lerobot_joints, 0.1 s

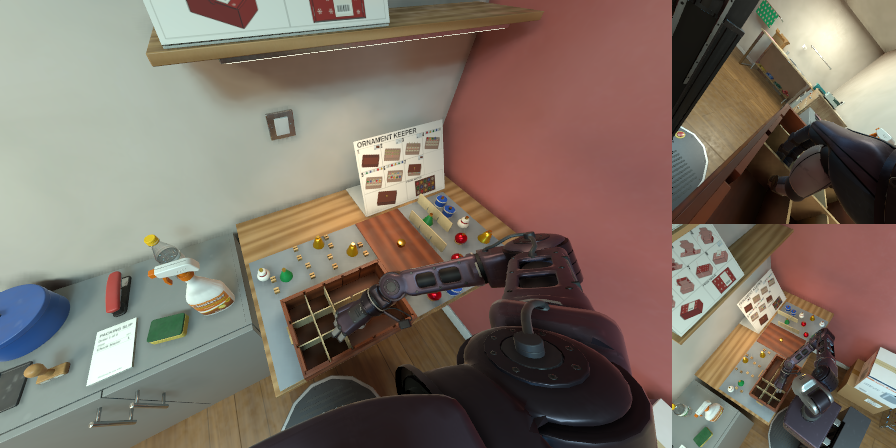R joints 44 61 -98 113 106 -24 -84, 265 -105 60, 4 22 -97, -17 96 21, 16, tips 12 25 104, 20 53 105, 5 54 106, -8 34 54, -18 32 49. Torso joints 827. Base. Head -20 50. Camera 123 -29 704, 60 -22 -77, -34 -94 0
{"j1.pos": 43.7, "j2.pos": 61.4, "j3.pos": -98.1, "j4.pos": 113.1, "j5.pos": 105.9, "j6.pos": -24.2, "j7.pos": -84.0, "grip.pos": 20, "thumb_x.pos": 12.3, "thumb_y.pos": 25.0, "thumb_z.pos": 104.3, "index_x.pos": 20.2, "index_y.pos": 53.2, "index_z.pos": 105.1, "middle_x.pos": 5.2, "middle_y.pos": 53.5, "middle_z.pos": 105.6, "ring_x.pos": -8.4, "ring_y.pos": 34.4, "ring_z.pos": 54.3, "little_x.pos": -18.2, "little_y.pos": 32.5, "little_z.pos": 49.5, "t1.pos": 827.1, "forward.pos": 0.0, "left.pos": 0.0, "turn_left.pos": 0.0, "pan.pos": -20.0, "tilt.pos": 50.1}

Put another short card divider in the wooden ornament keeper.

{"j1.pos": 46.4, "j2.pos": 63.5, "j3.pos": -98.6, "j4.pos": 117.2, "j5.pos": 103.0, "j6.pos": -25.0, "j7.pos": -78.9, "grip.pos": 19, "thumb_x.pos": 12.3, "thumb_y.pos": 24.7, "thumb_z.pos": 103.9, "index_x.pos": 20.2, "index_y.pos": 53.1, "index_z.pos": 105.1, "middle_x.pos": 5.2, "middle_y.pos": 53.4, "middle_z.pos": 105.7, "ring_x.pos": -8.4, "ring_y.pos": 34.4, "ring_z.pos": 55.2, "little_x.pos": -17.8, "little_y.pos": 32.2, "little_z.pos": 49.2, "t1.pos": 827.1, "forward.pos": -0.2, "left.pos": -0.1, "turn_left.pos": 0.0, "pan.pos": -20.0, "tilt.pos": 50.1}
